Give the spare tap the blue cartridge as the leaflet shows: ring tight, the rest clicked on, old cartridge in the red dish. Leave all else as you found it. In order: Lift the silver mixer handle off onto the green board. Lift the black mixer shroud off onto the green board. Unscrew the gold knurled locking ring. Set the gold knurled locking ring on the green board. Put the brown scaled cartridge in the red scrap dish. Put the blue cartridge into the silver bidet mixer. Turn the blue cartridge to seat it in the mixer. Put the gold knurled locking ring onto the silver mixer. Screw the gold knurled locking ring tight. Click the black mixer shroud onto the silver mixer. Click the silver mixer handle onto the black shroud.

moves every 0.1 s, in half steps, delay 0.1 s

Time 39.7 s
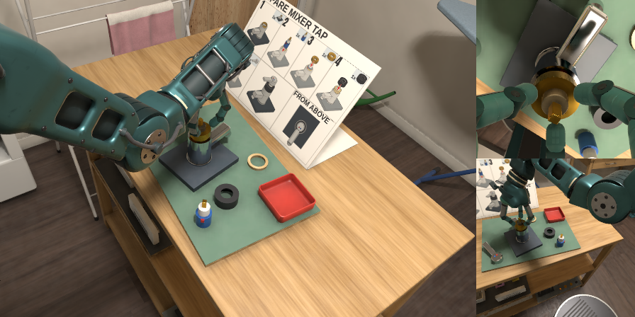C548 R495661420500600499563499422038t500473653i524514653m476514652e471607351

R497502501501604498500
R499508502503552499500
R500516500502492501500
R501514498500436500500
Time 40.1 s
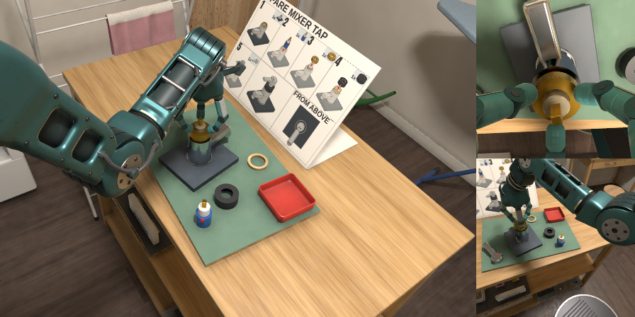C548 R494662421500600500502500400038t500473653i524514653m476514652e464612345

R501510498498402499500
R500510500498384499500i501501501
R499508502499380502500i502501502m500500501
R499508502499382504500i503502503
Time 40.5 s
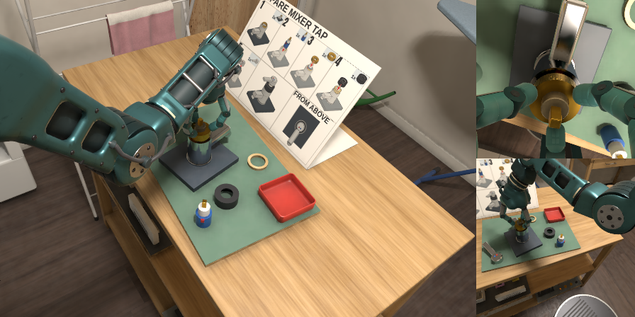C548 R494662420501600500558499418037t500473653i523513652m476514652e469608350

R500508500499382504500i504502503
R500510500497382501500i505503503
R497508501497392501500
R496500499497444503500
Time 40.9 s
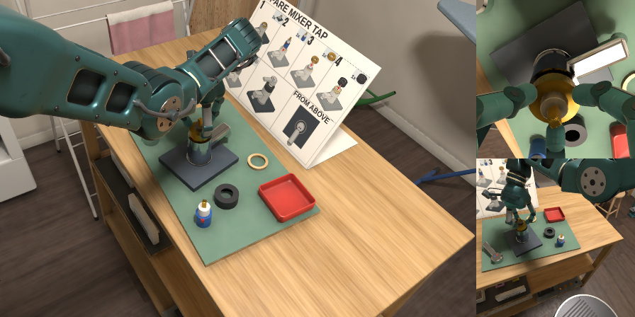C548 R495662421501600501599499487037t500472653i522513652m476514653e477595363

R498492499497506503500
R500490500499562502500i499499498m501499499
R499494497500596500500
R497498495499612502500
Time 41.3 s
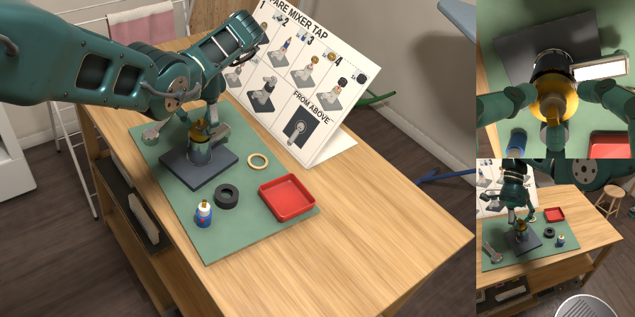C548 R495661421501600500600499493040t500473653i526515654m476514653e478594364

R497498497500616500500
R498500499500616500500
R498502499502614501500
R500502500502614501500
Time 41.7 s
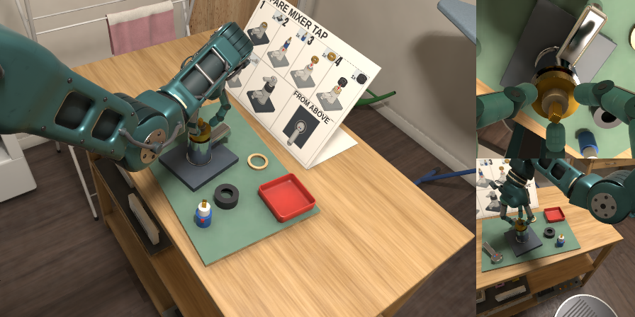C548 R494661420500600499563499422038t500473653i524514652m477513652e471607351

R498502499501606498500
R498508499501554498500
R498516499500490500500
R500516500500434500500
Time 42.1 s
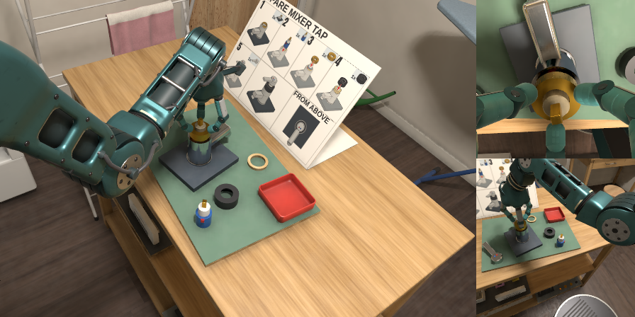C548 R494661421500600500502500400038t500473653i524514652m477513652e464612345

R502510501500402500500i500500501m499500500
R502508501500386500500i500500502
R502508501497382501500m498501501
R499508502497382501500i501501503
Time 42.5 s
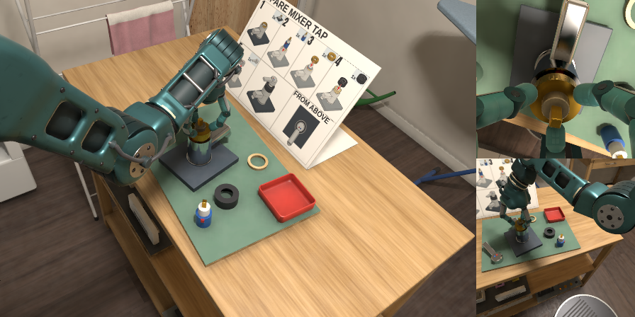C548 R494662420501600500558500418037t500473653i523513652m476514652e469608350

R499508502499382504500i503502503m499501502
R497510501499382504500i505503503m500500501
R496508499497392503500
R496500499497444503500
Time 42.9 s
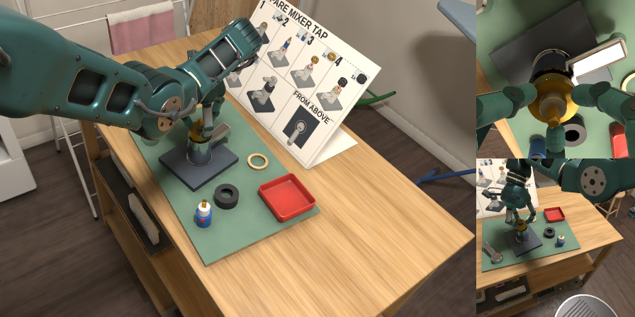C548 R495662421501600501599499487038t500472653i521512653m475515654e477595363

R496492499497506503500
R498490499497562501500i500500498m502499499
R499494497498596499500m503498497
R497498495500612500500m501499499
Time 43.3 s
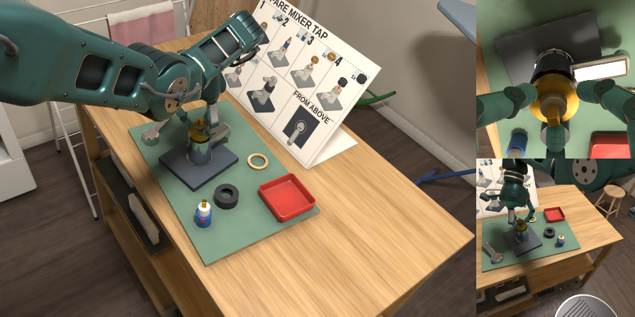C548 R495661421500600500600500493041t500473653i526515655m475514654e478595364

R499500496502616501500
R498500499502616501500
R497502501500614500500
R497502501500614500500
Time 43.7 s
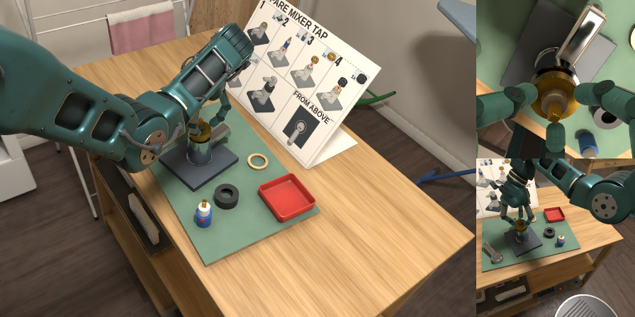C548 R495661420500600500563500422038t500473653i524514652m477514652e471607351

R498502499500604500500
R500508500501554498500
R500516500501492498500
R501514498500436500500
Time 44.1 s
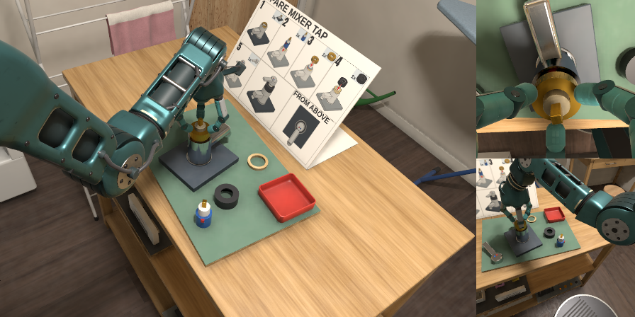C548 R494662421500600500502500400038t500473653i524514652m477514652e464612345

R501510498500402500500i499500501
R502510501500386500500m499501501
R502508501499382502500i499499502
R502508501497382501500
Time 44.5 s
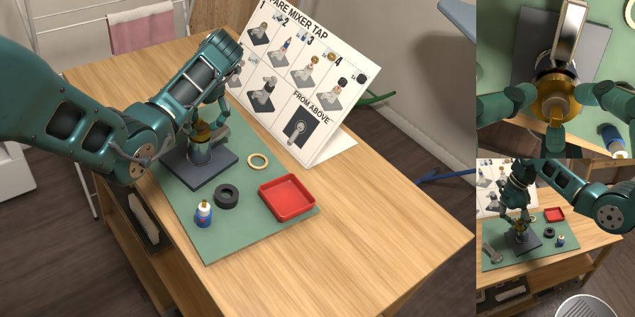C548 R494662420501600500557500418038t500472653i523514652m476514652e469608350

R500510500497382501500t500501499i500500502m499501501
R497510501497382503500t500502499i502501502
R496508499497392503500
R496498499497444503500
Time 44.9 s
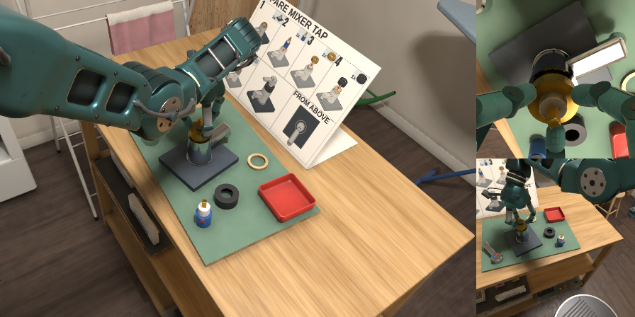C548 R495662421502600501599499487038t500471652i521512652m475514653e477595363

R496490499497498503500t500502500i503502500m502499499
R497490497499516504500t500501501i504502499
R499494496499508502500i502501498
Ri500500499
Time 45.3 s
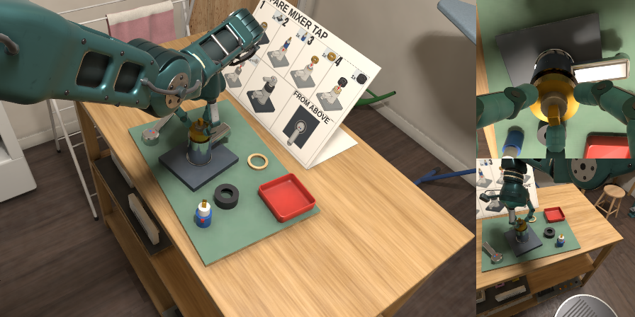C548 R494661421500600500600500505038t500473653i525514653m476514652e478592365

Rt500499500i499499500
R499500502500506500500
R499502502500546500500
R500502500500588500500
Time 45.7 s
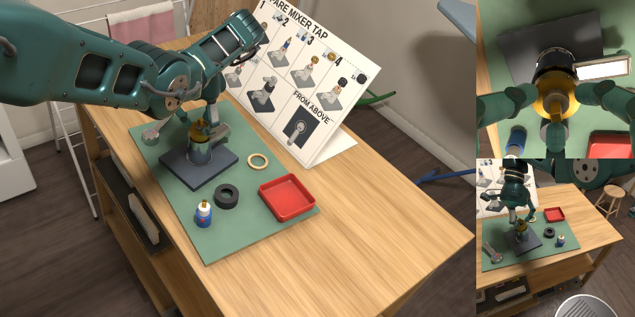C548 R494661421500600500600500503038t500473653i524514652m477513652e478592365

R499500497500610500500
R499498497500614500500
R499500497500616500500
R498502499501616498500
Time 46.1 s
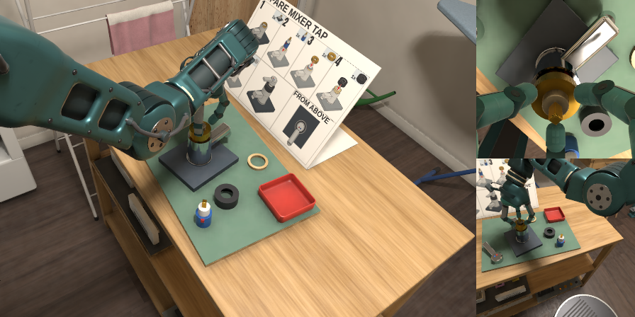C548 R494661421500600499578500437038t500472653i524514652m477513652e473604354

R497502501501614498500
R497502501500604500500
R500508500502554501500
R500516500503492499500
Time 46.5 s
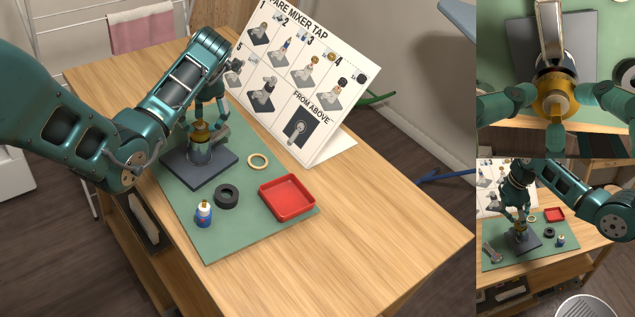C548 R494661421499600499509499400038t500472653i524514652m477513652e464611346

R501514498501436498500
R501510498498402499500m499500501
R502510501497386501500t500501499i500500501
R501508503497382501500i500500502
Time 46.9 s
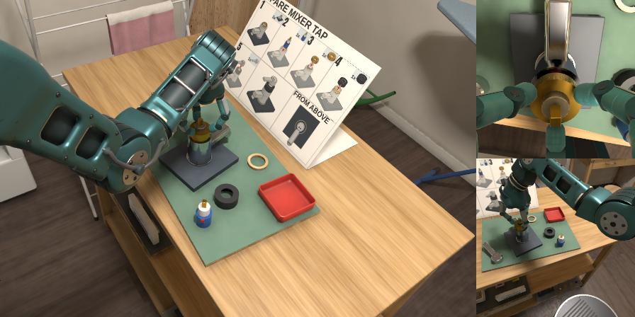C548 R494662420501600500539500408038t500472653i523514652m477513652e467610348

R500508500499380502500t500502499m498501502
R500510500499382502500t500502499i502501503
R500510500499382504500
R498508499497392503500
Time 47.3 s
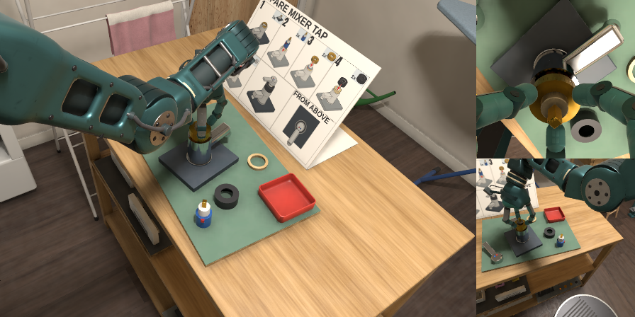C548 R495662421502600501594499467037t500473652i522513652m475514653e475599359

R496500499497444503500
R496492499497506503500t500500501i504503500m503498497
R499492497497562501500t500499502i505503498m504498496
R499494497500596500500i503501497m504498496
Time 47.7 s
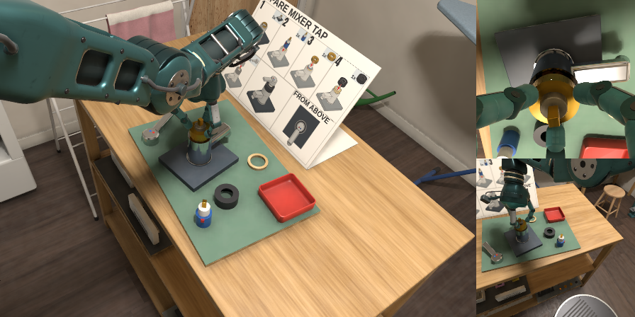C548 R494662421500600500600500507039t500474652i524514654m475515654e478592366

R497498495500612500500i500500499m501500499
R497498497501616503500t500500499i498499500m499501501
R498500499501616503500i498499501m498501502
R498502499500614500500
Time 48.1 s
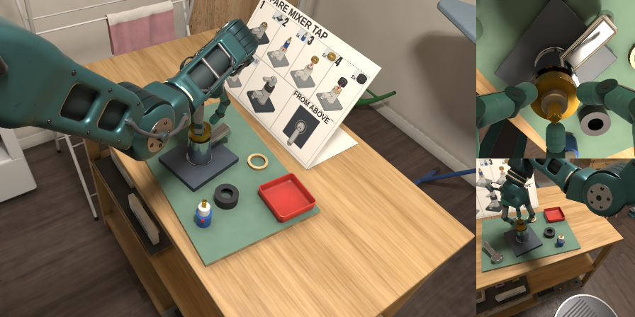C548 R494661420500600500578500437038t500473653i525515652m478513651e473604354

R498502499500614500500
R498502499501604498500
R498508499501554498500
R497516501501492498500
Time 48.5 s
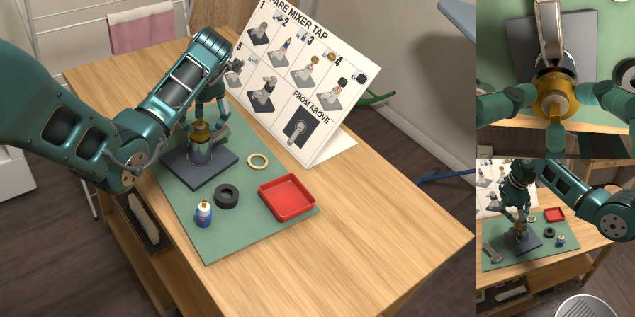C548 R494661420500600500509500400039t500473652i524514652m476514652e464611346

R500516500500436500500
R502508501499402502500i499500500
R502508501499386502500i499499501m500500501
R501508503499382502500t500501501
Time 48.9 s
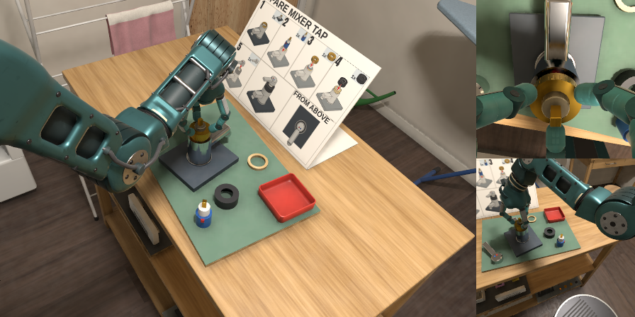C548 R494662420501600500539500408038t500472652i524514652m476514652e467609348

R499508502499380502500i499500502
R499508502499382502500t500502501i500500502
R499508502497382501500i501501502m501499500
R497508501497392501500
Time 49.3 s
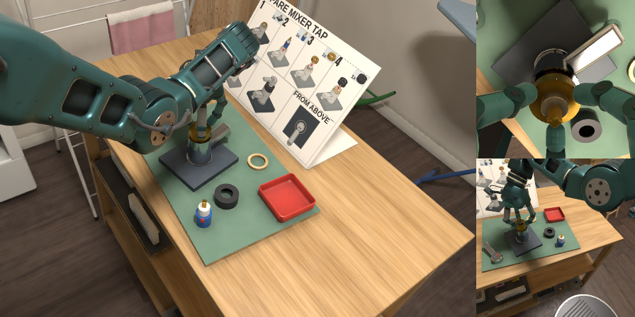C548 R495662420501600501594499467038t500472653i523513653m476514653e476599359

R498500499497444503500
R498490499497498503500t500500499i501500499m501499499
R499490497497516501500t500500498i501500497m502499498
Ri500500497
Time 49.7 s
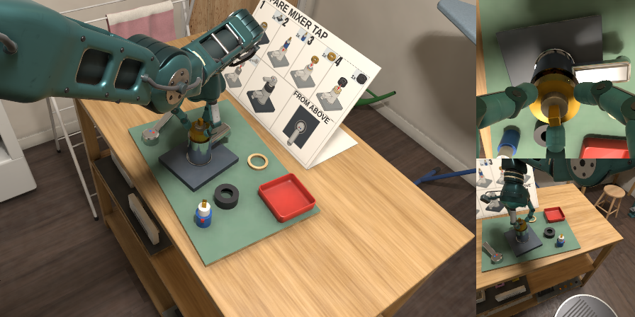C548 R494661421500600500600500509038t500473653i524514654m476514653e479591366

Ri500500499m499500500
Rt500500501i500500501
R499500502500502500500t500495501i504502501m495503501
R499502502500512500500t500492501i507504501m493504501
